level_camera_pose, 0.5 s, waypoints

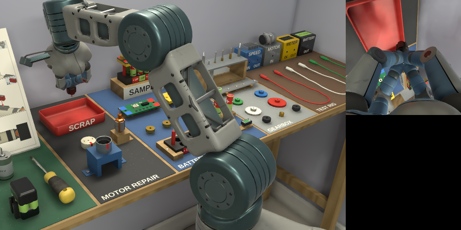R -240 503 1051, -10 82 56, 31 -51 80, 0, tips 0 -8 157, 8 0 157, 0 8 158, -8 0 157. Base. Camera 639, 2 49 87, 100 -5 0
R440626513490582556531449580000t500500500i500500500m500500500r500500500 B500500500

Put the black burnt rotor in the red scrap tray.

R439629515489581557532449580000t500512493i483500490m500477485r518500489 B500500501
